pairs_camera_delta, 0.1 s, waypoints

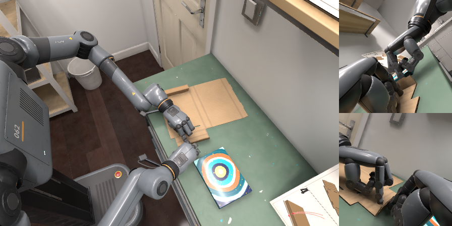R 70 133 788, 27 2 96, 71 -68 -18, 0, tips 24 44 81, 23 46 123, 6 44 75, -13 40 67. L 65 100 817, 47 81 36, -45 -13 88, 0, tips 23 -44 81, 24 -47 124, 6 -44 75, -13 -40 67. Base. Camera 756, -6 -54 -84

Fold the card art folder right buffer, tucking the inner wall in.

R: position x=+0 y=-12 z=+3 rotation rx=-6.1 ry=+1.2 rz=-0.8 thumb thumb_x=+0 thumb_y=+1 thumb_z=+0 index index_x=+0 index_y=+1 index_z=+1 middle middle_x=+0 middle_y=+0 middle_z=+0 ring ring_x=+0 ring_y=+0 ring_z=+0 | L: position x=+1 y=+13 z=+15 rotation rx=+1.1 ry=-1.7 rz=-0.2 thumb thumb_x=+0 thumb_y=-1 thumb_z=+0 index index_x=+0 index_y=-1 index_z=+1 middle middle_x=+0 middle_y=+0 middle_z=+0 ring ring_x=+0 ring_y=+0 ring_z=+1 | base forward=+0 left=+0 turn_left=+0.0
